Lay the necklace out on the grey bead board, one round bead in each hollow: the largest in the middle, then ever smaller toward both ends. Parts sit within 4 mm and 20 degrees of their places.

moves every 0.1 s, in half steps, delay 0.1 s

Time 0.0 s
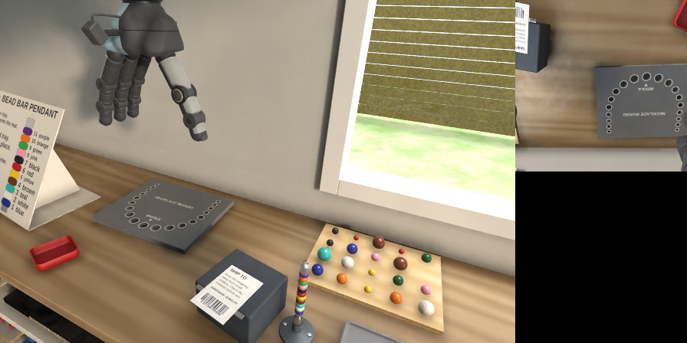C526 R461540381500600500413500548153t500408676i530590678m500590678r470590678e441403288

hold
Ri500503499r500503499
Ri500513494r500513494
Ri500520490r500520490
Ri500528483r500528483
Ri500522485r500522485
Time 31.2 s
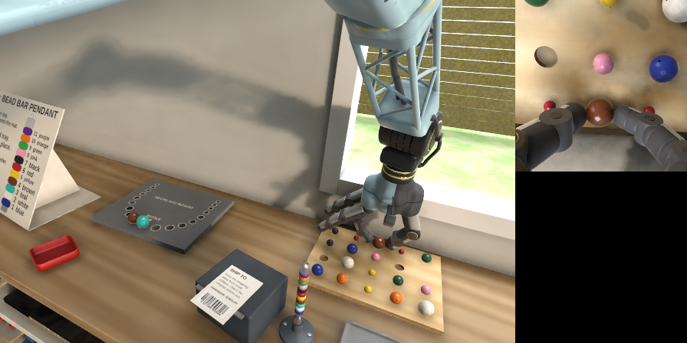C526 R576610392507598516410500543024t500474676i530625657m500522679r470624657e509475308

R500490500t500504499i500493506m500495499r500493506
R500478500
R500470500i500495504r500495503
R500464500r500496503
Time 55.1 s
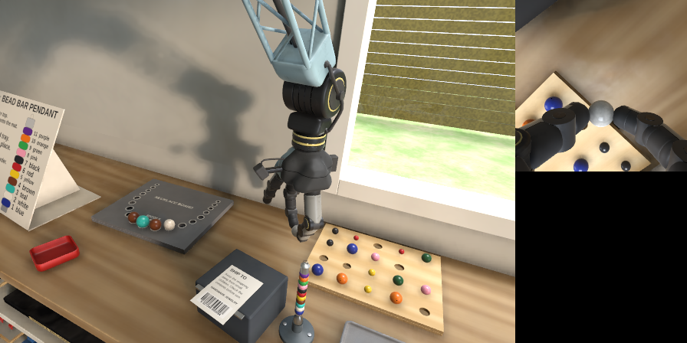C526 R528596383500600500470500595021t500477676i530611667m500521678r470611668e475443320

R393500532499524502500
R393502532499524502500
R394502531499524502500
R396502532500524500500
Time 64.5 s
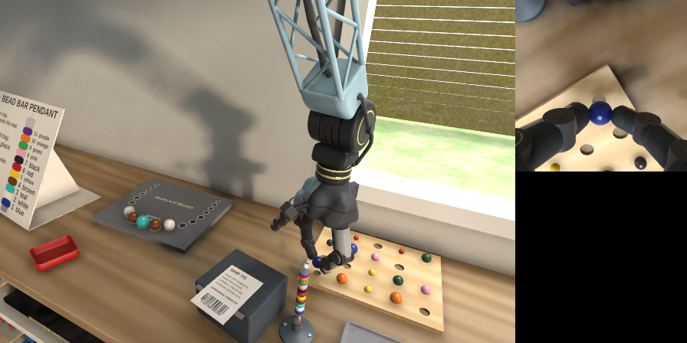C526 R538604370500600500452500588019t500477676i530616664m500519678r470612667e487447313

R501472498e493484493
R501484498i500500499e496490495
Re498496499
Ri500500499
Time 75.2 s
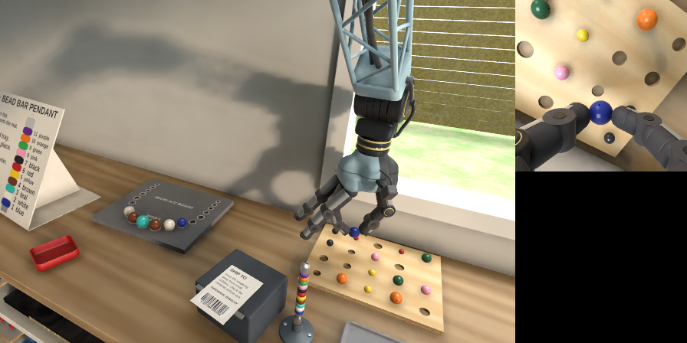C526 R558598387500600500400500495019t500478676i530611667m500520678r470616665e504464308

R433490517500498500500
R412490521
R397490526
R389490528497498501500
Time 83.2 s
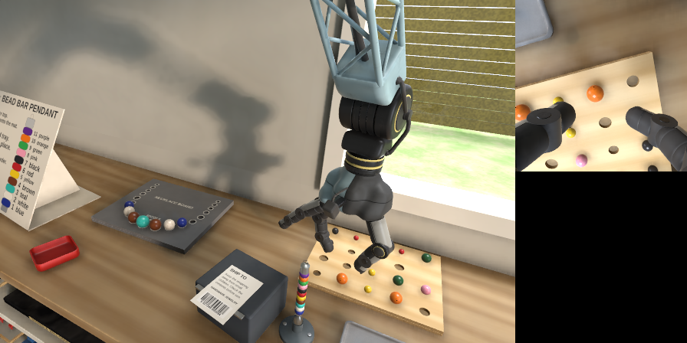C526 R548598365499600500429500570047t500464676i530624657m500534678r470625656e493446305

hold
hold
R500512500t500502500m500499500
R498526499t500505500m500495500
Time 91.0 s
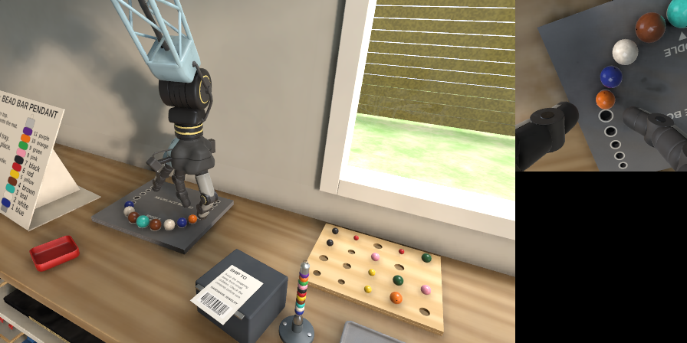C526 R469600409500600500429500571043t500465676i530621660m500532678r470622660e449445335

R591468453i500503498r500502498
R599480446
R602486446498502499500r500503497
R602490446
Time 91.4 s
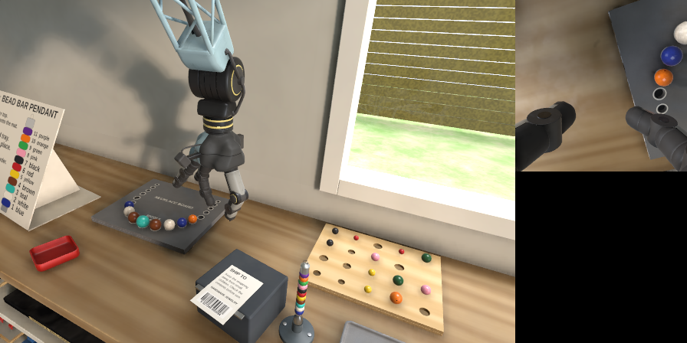C526 R488595399500600500429500571047t500464676i530625657m500534678r470622659e458439327

R602494446
R603496444r500504497
R603498444
R603498444r500502498
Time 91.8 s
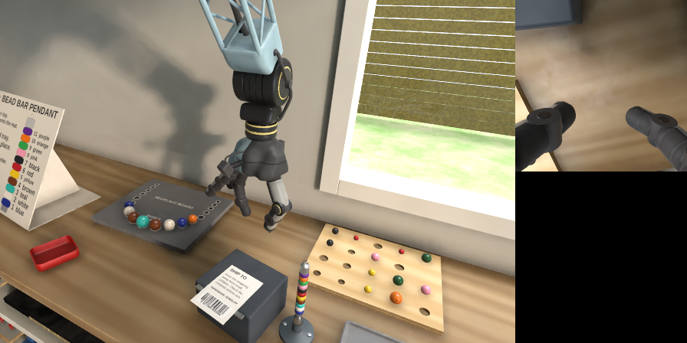C526 R507593389500600500430500571047t500464676i530625657m500534678r470623659e470438320

R603500444
R603502444e551510468
R602504446e549514469
R602502446e551516468
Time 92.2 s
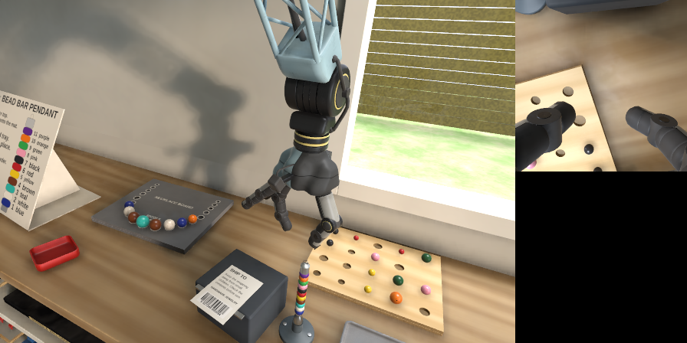C526 R531593375500600500430500571047t500464676i530625657m500534678r470625657e481440312

R603504444e553520464
R603508444e553524464
R599510446e552526466
R594508450e548526468
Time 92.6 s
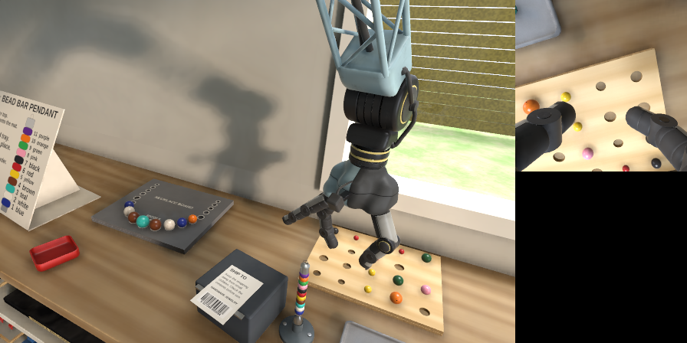C526 R552595364500600499430500571047t500464676i530625657m500534678r470625657e492444305

R584508456e542526474
R567508464
R546506475
R531504484
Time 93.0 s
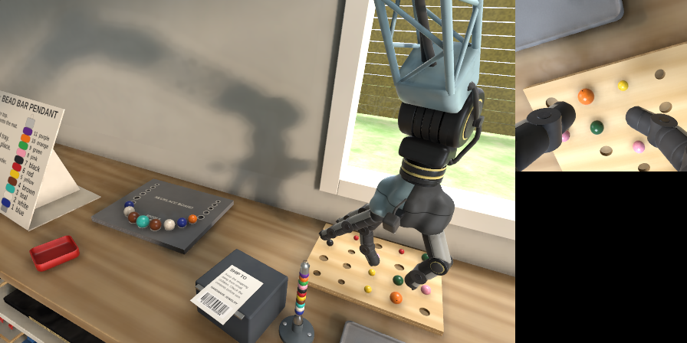C526 R568596355500600499430500571047t500464676i530625657m500534678r470625657e501450299

R516500493501500498500
hold
R498500499
hold
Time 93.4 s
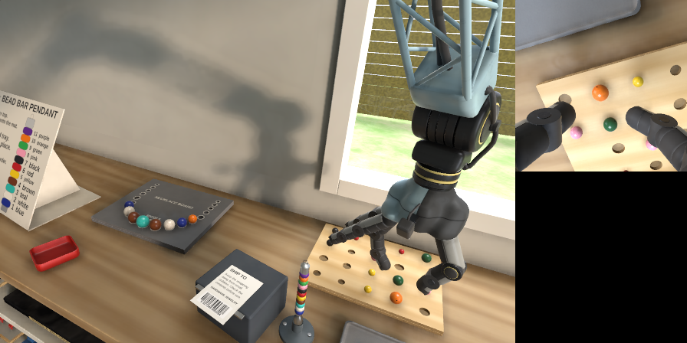C526 R571597353500600500430500571047t500464676i530625657m500534678r470625657e504451297

R500502500t500502500m500498500
R500514500t500506500m500495500
R500528500m500495500
R500540500t500506500m500495500
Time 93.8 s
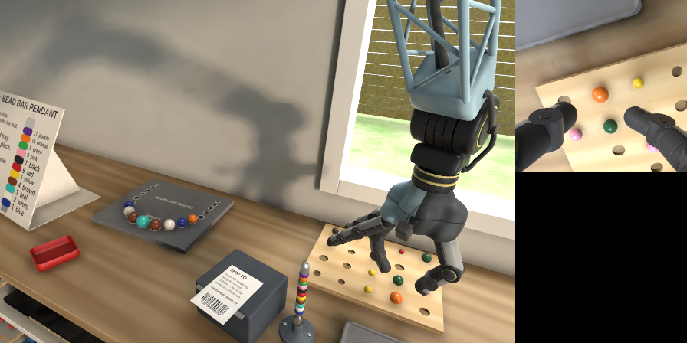C526 R571599353500600500430500571042t500466676i530625657m500531678r470625657e504452297

R502544501t500506500m500495500
R500542500t500506500m500495500
R500534500t500505500m500495500
R500522500t500505500m500495500
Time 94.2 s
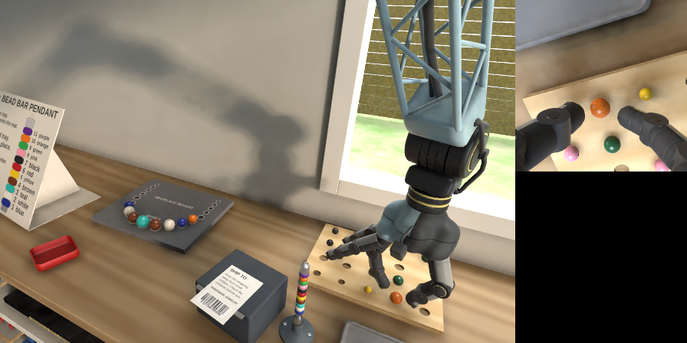C526 R571607353500600500430501571029t500473676i530625657m500525678r470625657e506457299

R500514500t500505500m500495500
Rt500505500m500495500
Rt500505500m500495500
Rt500502500m500494500
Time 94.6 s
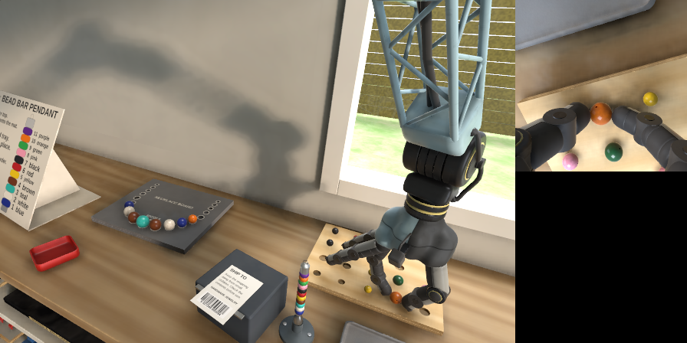C526 R571610353501600500430501571019t500478676i530625657m500520678r470625657e507459300

Rt500503499i500499501m500496498r500498502
Ri500496503m500495498r500494505
Ri500495505m500496498r500493506
R500496500i500495504r500494505
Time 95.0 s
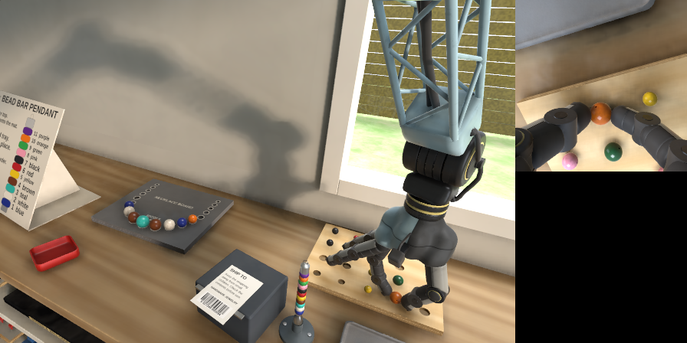C526 R571610353501600500430501571018t500478676i530622659m500519678r470621660e507459300

R500490500i500493506r500494505
R500480500
R498472499
R498464499i500500499r500499500
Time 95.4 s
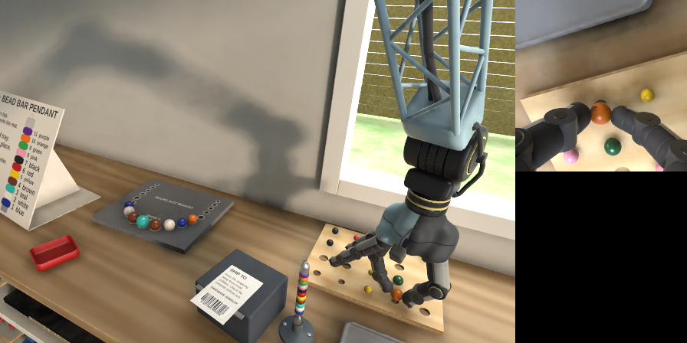C526 R571607354501600500430501571018t500478676i530616665m500519678r470615665e507458299

R500462500
R500466500
R498474499r500497502
R500484500
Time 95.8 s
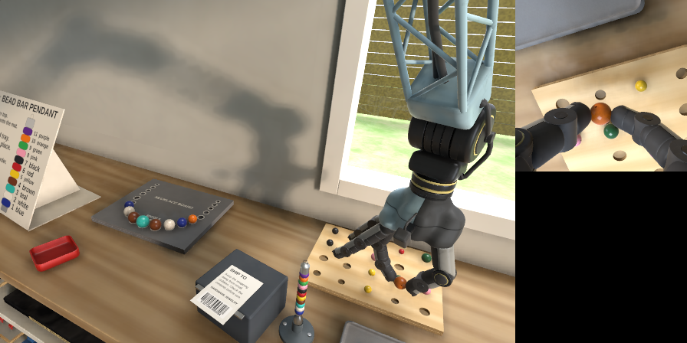C526 R571600353501600500430501571018t500478676i530611668m500519678r470614665e505453298

hold
hold
hold
R487498506500498500500
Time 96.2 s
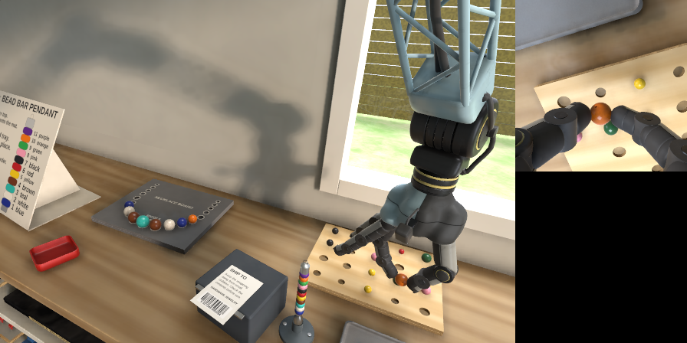C526 R571599353501600500430501571018t500478676i530611668m500519678r470611668e504452297

R474496512
R455494524500494500500
R438490532500492500500
R417490543500488500500
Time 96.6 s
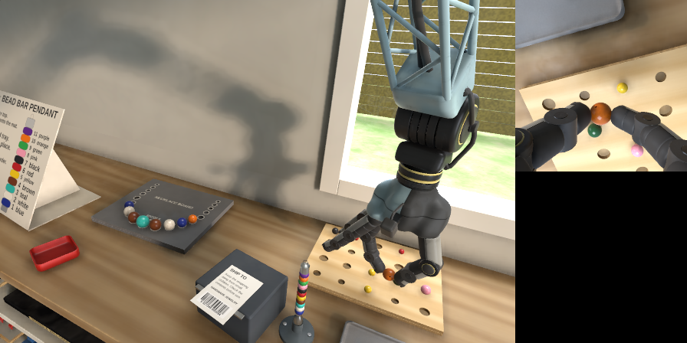C526 R564598357500600500428500569018t500478676i530611668m500519678r470611668e502450298

R404488549500486500500
R396490551499486502500e447470533
R397490552500486500500
R397494552500486500500
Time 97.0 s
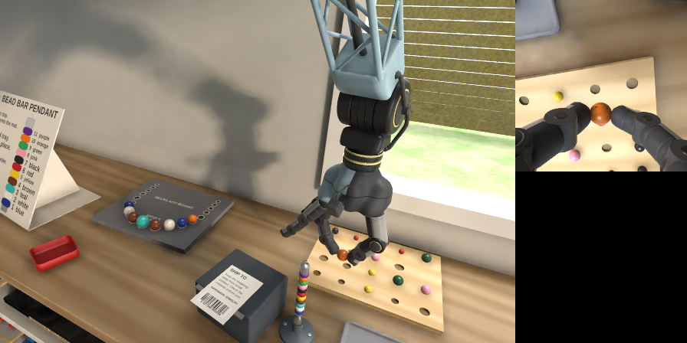C526 R545596367500600500421500562018t500478676i530611668m500519678r470611668e493444304

R396496551499486502500
R396498551499486502500
R396500553499486502500
R395502552500486500500
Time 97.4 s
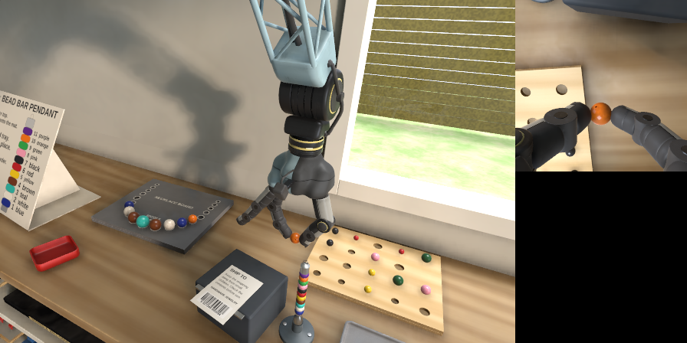C526 R523595378500600500415500553018t500478676i530611668m500519678r470611668e483440311

R396502553500486500500
R396502551500486500500
R397502552500486500500
R397504552502486501500
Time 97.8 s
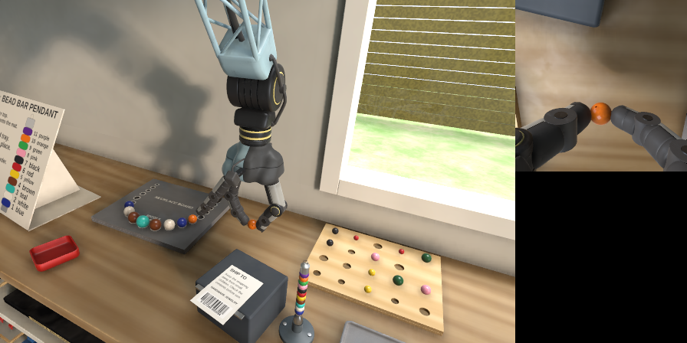C526 R504595388501600500411501546018t500478676i530611668m500519678r470611668e472439318

R395502552501486503500
R396502551499486502500e445504536
R395500552500486500500
R396500553500486500500
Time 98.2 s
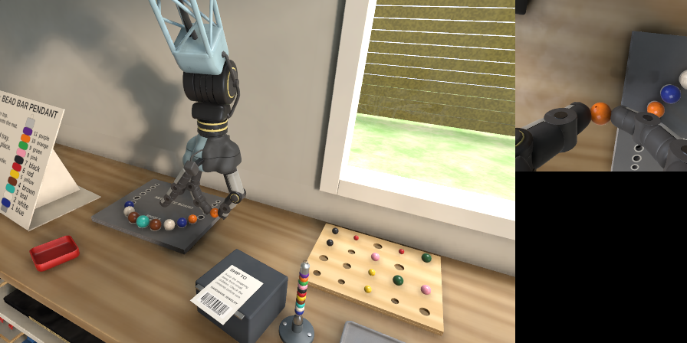C526 R480596400500600500406500535018t500478676i530611668m500519678r470611668e462439325

R397498552500486500500
R397500552502486501500
R395500552502486501500
R396500551500486500500
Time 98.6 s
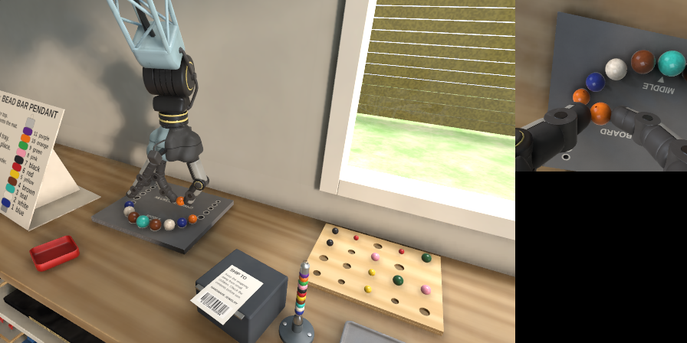C526 R458596412500600500403500526018t500478676i530611668m500519678r470611668e451441332

R398500550500486500500
R398498550502486501500
R404498549502486501500
R415500542500488500500
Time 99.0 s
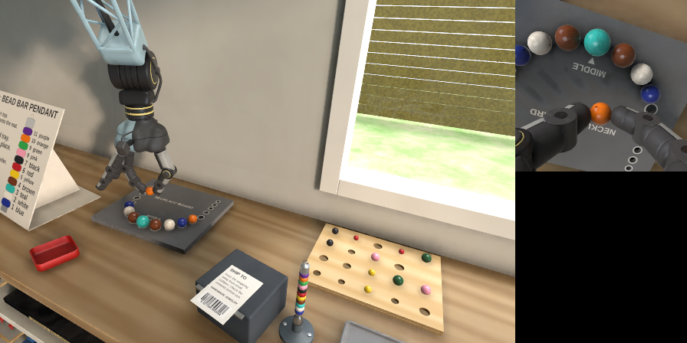C526 R437596422500600500401500516018t500478676i530611668m500519678r470611668e440445338

R432500533500492500500
R452500524502494501500
R470500514502496501500
R486500508
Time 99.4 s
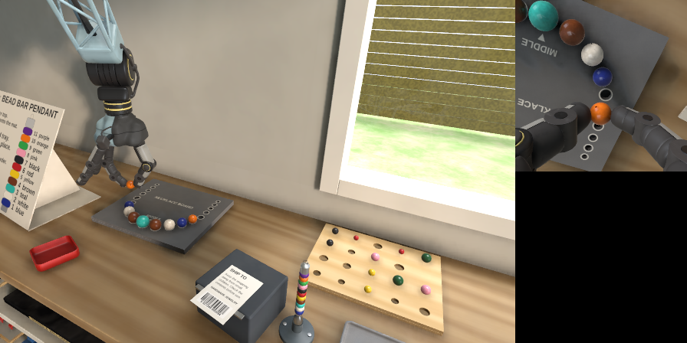C526 R424596429500600500400500510018t500478676i530611668m500519678r470611668e433449343

hold
hold
hold
R500512500
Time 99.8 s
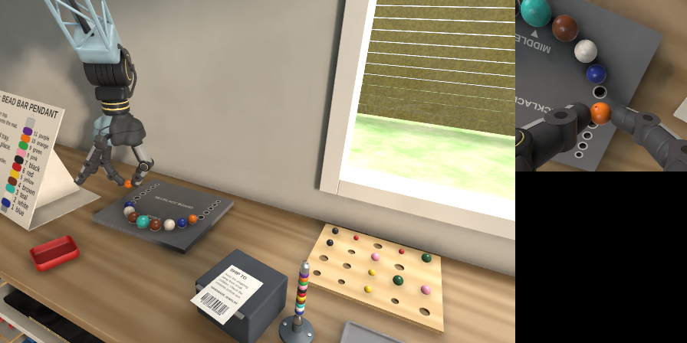C526 R423596430500600500400500509018t500478676i530611668m500519678r470611668e432449343

R502526501
R502536501
R501538503
R499538502
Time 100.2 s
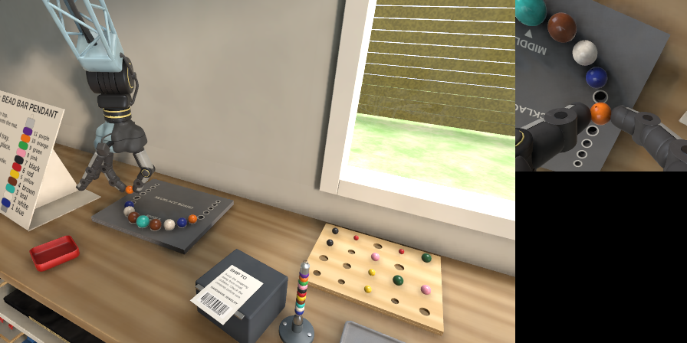C526 R423602430500600500400500509018t500478676i530611668m500519678r470611668e432452345

R500534500
R501526498
R503514499e491508506
Re491504504
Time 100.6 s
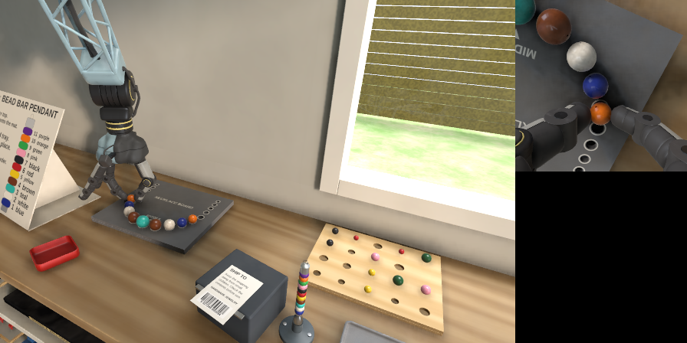C526 R423608430500600500400500509018t500478676i530611668m500519678r470611668e432457347

R500502500
hold
hold
Ri500505497m500497499
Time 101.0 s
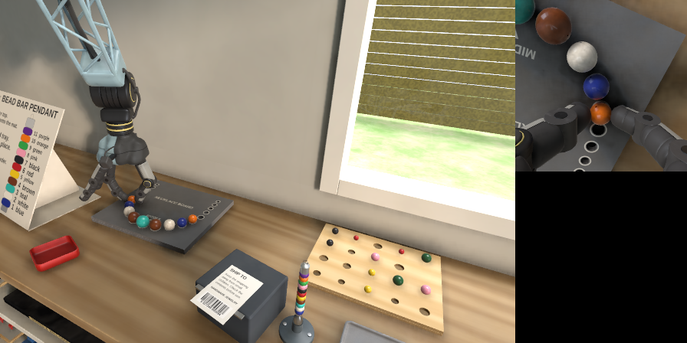C526 R423609430500600500400500509018t500478676i530611668m500519678r470611668e431457348

R500502500t500501500i500502499m500499500
Rt500499500i500499500m500501500
hold
Rt500498500i500497502m500501500
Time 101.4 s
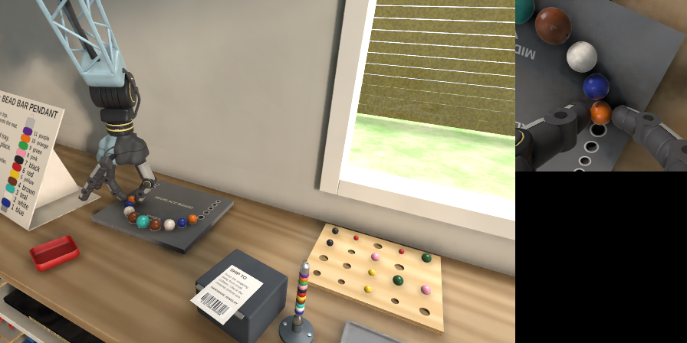C526 R423609430500600500400500509019t500478676i530611668m500520679r470611668e431457348

R501498498t500498500i500497502m500501500
R501490498t500496500i500498502m500503500
R500480500t500493500i500503498m500506500r500505497
R500466500t500491500i500511492m500509500r500509493
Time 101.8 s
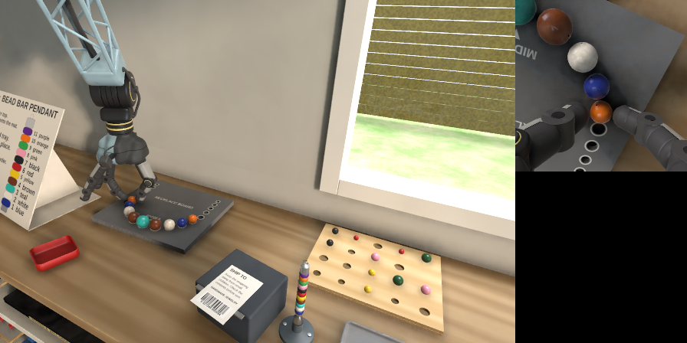C526 R423608430500600500400500509024t500475676i530609669m500522679r470611668e431457347

R503458499t500490500i500507494m500510500r500510492
R509452496t500490500i500506496m500510500r500508493
R518452494i500507494m500507499r500506495
R520462494i500508493
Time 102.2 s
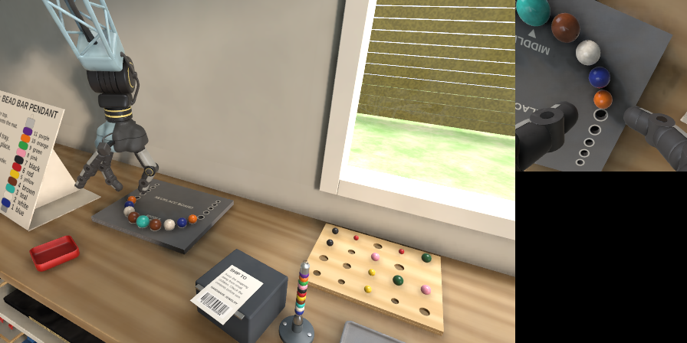C526 R424599430500600501400500509046t500465676i530617664m500533679r470622659e432452344

R519478493
R512492496r500501499
hold
hold
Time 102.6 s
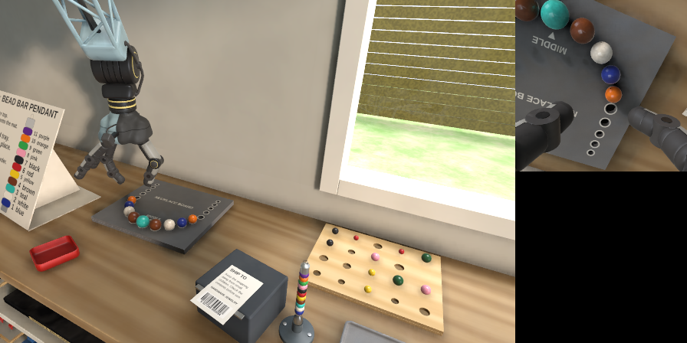C526 R427595429500600501400500509051t500462676i530624657m500536678r470624657e434448342

hold
Rt500498500m500502501
Rt500484504m500516504
Rt500465504m500532504
Rt500451500m500546500
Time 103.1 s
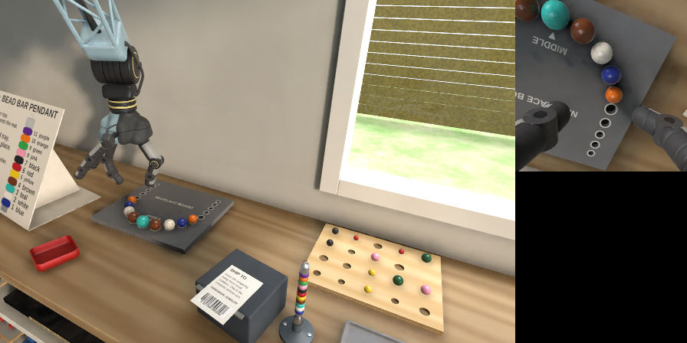C526 R427595429500600500400500509067t500454679i530624657m500545681r470624657e434448342

Rt500459496m500536497
Rt500474494m500524495
Rt500489496
Rt500495498m500505499
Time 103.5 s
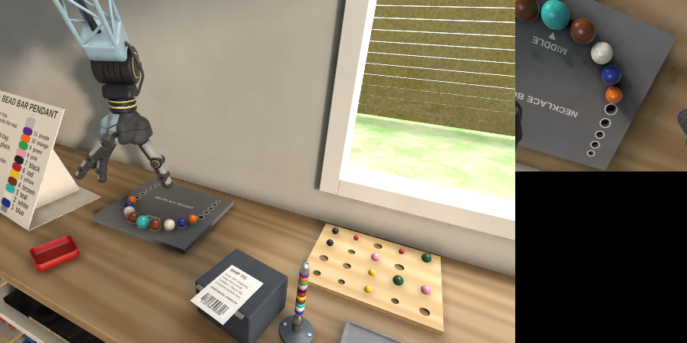C526 R427595429500600500400500509153t500410677i530624657m500587679r470624657e434448342

hold
R506500499t500502500m500495500
R512500496t500507500m500491500
R523498493502500501500t500510500m500489500
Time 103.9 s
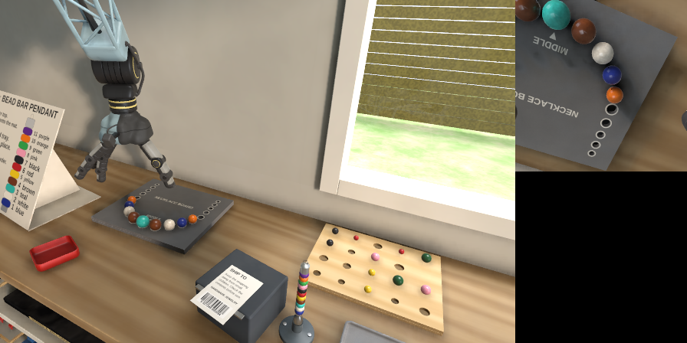C526 R428595429500600500400500509153t500409676i530624657m500587679r470624657e434448342

R535498489502502501500t500510500m500490500
R549498486502502501500t500510500m500490500
R563498482502502501500t500508500m500490500
R574498480503502502500t500507499m500489499
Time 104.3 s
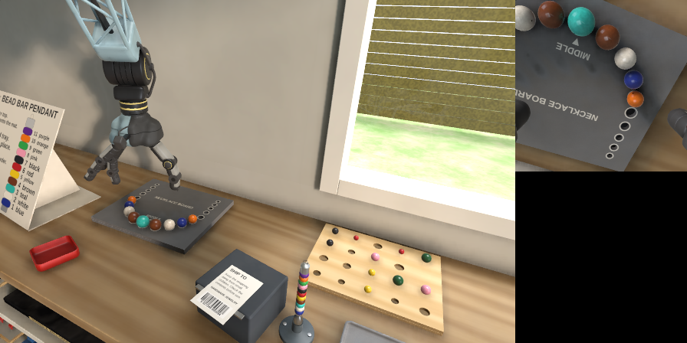C526 R436595426499600501401499510129t500422677i530624657m500574678r470624657e438447340

R583496476503504502500t500506499m500489499
R586496475503504502500t500507499m500489500
R586498475503502502500t500508500m500489501
R587500474503502502500t500508500m500489500
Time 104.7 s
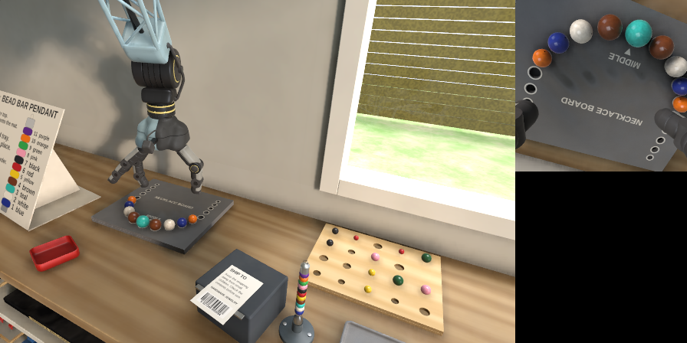C526 R453594421498600504401497512108t500429676i530624657m500560678r470624657e449444335

R587498474t500509500m500488500
R587498474503504499500t500509500m500489496
R586498475504504500500t500509500m500489491
R586498475503504502500t500509500m500489486
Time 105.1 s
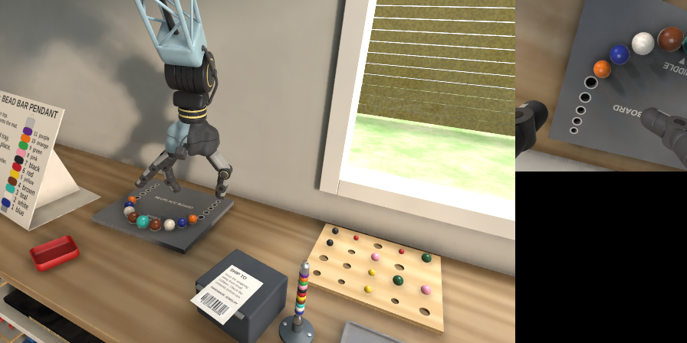C526 R469594416497600506401496514088t500437676i530624657m500548677r470624657e460443330

R587498474503504502500t500510500m500490486
R586500475t500510499m500491491
R584500474503502502500t500510495m500496496
R586500475503504502500t500510490m500497499
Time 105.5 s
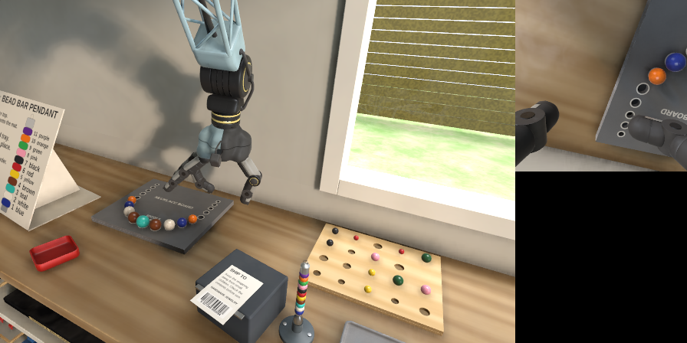C526 R489594411496600508401495516060t500449676i530624657m500533661r470624657e471444324

R589500475504504500500t500511485e543506472
R586500475504504500500t500510486e542508474
R586498475t500508493m500498499
R587500474503504502500t500498504i500496503m500496499r500496503
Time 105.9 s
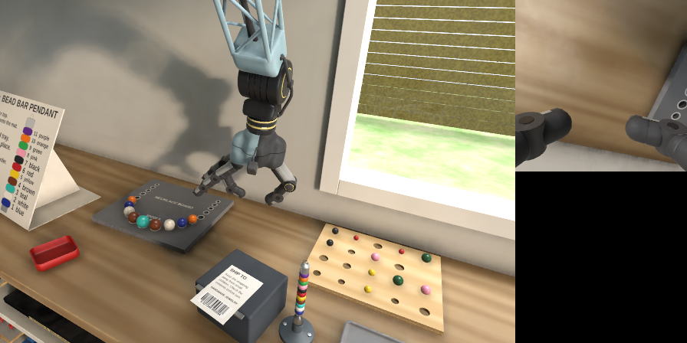C526 R505594406495599511402493518046t500462662i530624657m500531660r470624657e481445318

R586500475503504502500t500495505i500501500m500500499r500501500
R587502477504504500500t500499498m500501500
R587504477504504500500t500504495
R587504477504506500500t500503497
